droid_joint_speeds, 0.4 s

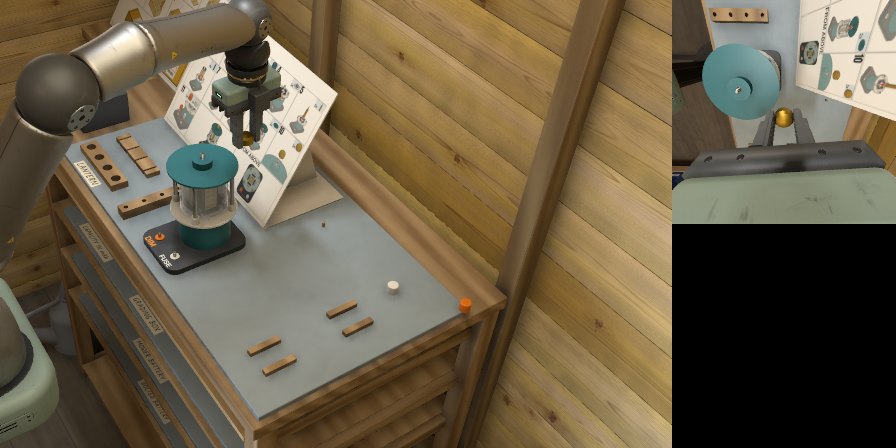R joints 31 25 50 85 -20 79 -76, 556 39 243, 0 0 -100, 100 10 0, 26. Torso joints 516. Camera -62 -975 1100, 48 58 -66, 81 -58 8

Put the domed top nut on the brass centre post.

[0.32, -0.36, 0.31, 0.48, 0.21, -0.16, -0.82, 0.83, 0.000]
